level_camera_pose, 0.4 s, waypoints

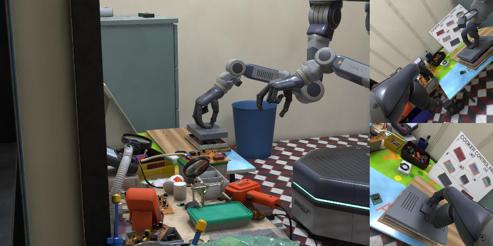R 72 494 2112, -3 100 -1, -97 -3 -26, 18, tips 15 29 124, 24 63 126, 7 63 125, -10 43 56, -22 42 51. L 278 395 1870, -31 95 0, 95 31 2, 57, tips 15 -10 124, 23 -83 125, 6 -83 125, -10 -41 66, -21 -39 59. Base. Camera 903, 0 23 97, 100 2 0
R518624778497600499403497474018t500500500i500500500m500500500r500500500l500500500 L569599718469595500595531502057t500500500i500500500m500500500r500500500l500500500 B500500500

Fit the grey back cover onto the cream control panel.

R518627778497600500403497475004t503523492i498488496m498489495r500499500
